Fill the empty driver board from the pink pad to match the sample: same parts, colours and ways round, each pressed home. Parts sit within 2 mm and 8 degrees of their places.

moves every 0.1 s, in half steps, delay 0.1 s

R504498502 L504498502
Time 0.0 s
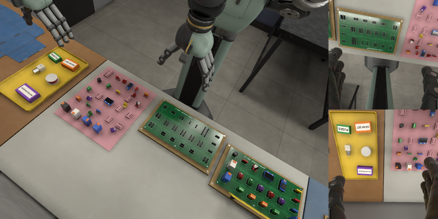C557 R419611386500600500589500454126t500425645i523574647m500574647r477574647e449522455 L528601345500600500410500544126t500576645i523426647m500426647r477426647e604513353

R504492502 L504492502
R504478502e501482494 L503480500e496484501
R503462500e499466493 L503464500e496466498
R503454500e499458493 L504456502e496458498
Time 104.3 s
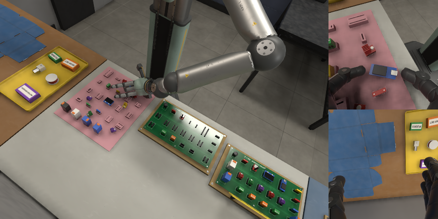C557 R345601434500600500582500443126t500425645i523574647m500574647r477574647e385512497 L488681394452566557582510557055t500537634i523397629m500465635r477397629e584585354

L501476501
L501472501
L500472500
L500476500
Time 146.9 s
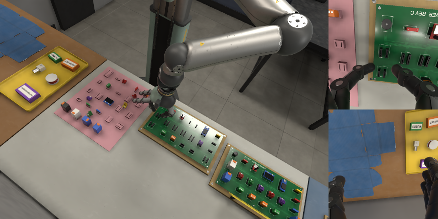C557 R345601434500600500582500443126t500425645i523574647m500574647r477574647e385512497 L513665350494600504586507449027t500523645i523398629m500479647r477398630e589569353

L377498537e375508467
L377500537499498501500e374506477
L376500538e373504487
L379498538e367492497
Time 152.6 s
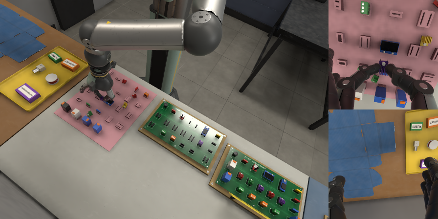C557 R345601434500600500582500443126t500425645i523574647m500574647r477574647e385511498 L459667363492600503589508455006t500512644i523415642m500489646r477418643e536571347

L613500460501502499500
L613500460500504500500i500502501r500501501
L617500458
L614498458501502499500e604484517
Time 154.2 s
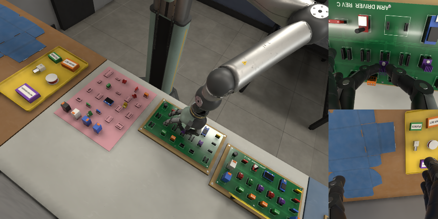C557 R345601434500600500582500443126t500425645i523574647m500574647r477574647e385512497 L543669331493600504585509447006t500512644i523418644m500489646r477422645e606566363

L499502501
hold
hold
hold
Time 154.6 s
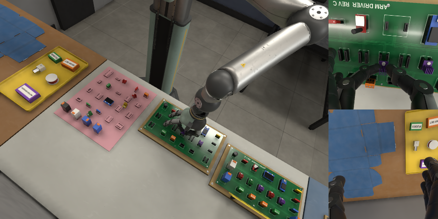C557 R345601434500600500582500443126t500425645i523574647m500574647r477574647e385512497 L543670331493600504585508447006t500512644i523418644m500489646r477422645e606566363

hold
L500498503
L499498504
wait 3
L500500503
L502502507499498499500
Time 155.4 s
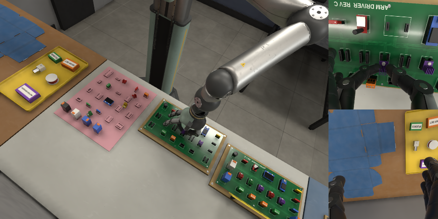C557 R345601434500600500582500443126t500425645i523574647m500574647r477574647e385512497 L543670332493600504585508448006t500512644i523418644m500489646r477422645e606566363

L502504507
L502508504e493494493
L503510503e490494491
L500508503e493504496
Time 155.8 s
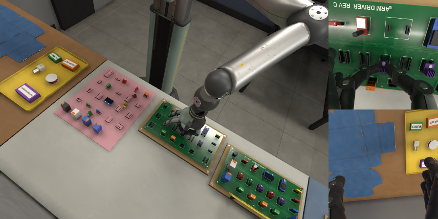C557 R345601434500600500582500443126t500425645i523574647m500574647r477574647e385512497 L543671332494600503585507448006t500512644i523418644m500489646r477422645e605566363

L502512504e496506496
L502516504e491506495
L503516503
L504518504
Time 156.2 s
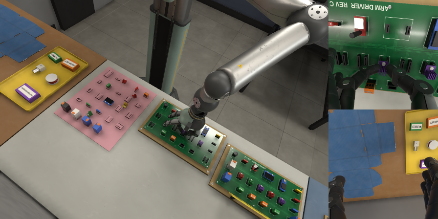C557 R345601434500600500582500443126t500425645i523574647m500574647r477574647e385512497 L543673332493600503585507448005t500512644i523418644m500489646r477422645e605566363

L503520506
L504524504
L501500501
Lt500483492m500526487
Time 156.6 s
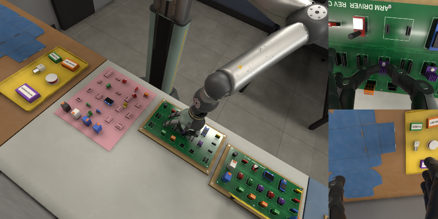C557 R345601434500600499582500443126t500425645i523574647m500574647r477574647e385511497 L543673332493600503585507448005t500512644i523418644m500489645r477422645e605567363

Lt500483492m500525487r500498499
Li500500499m500526486
Lt500482491m500527485
Lt500481491m500528484
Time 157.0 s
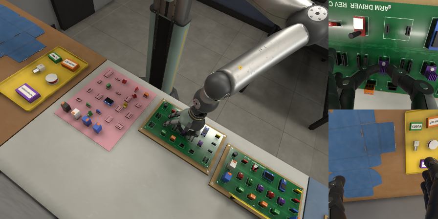C557 R345601434500600500582500443126t500425645i523574647m500574647r477574647e385511497 L543673332493600504585507448006t500512644i523419644m500489646r477422645e605567363

Lt500487495i500501500m500520491
L500502503t500497499i500500501m500505498
Lt500501500m500499500r500501500
hold
Lt500501500
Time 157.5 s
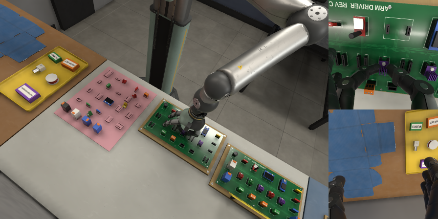C557 R345601434500600500582500443126t500425645i523574647m500574647r477574647e385511497 L543673332493600503585507448007t500513644i523419644m500488646r477420645e605567363

L500500503m500499500
L500498503t500504500m500497500r500499500
L501492501t500504500m500496500
L500484503t500504500m500497500
L499472504i500495497r500495497
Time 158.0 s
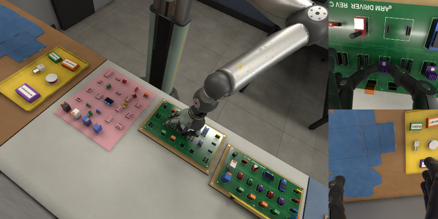C557 R345601434500600500582500443126t500425645i523574647m500574647r477574647e385511497 L543672332493600503585507448014t500517644i523419644m500485646r477421644e605567363

L492466509i500489493m500499500r500486492
L476468524i500485490m500499500
L455476540i500485489r500487491
L439486555502498504500i500488491m500499500r500489491
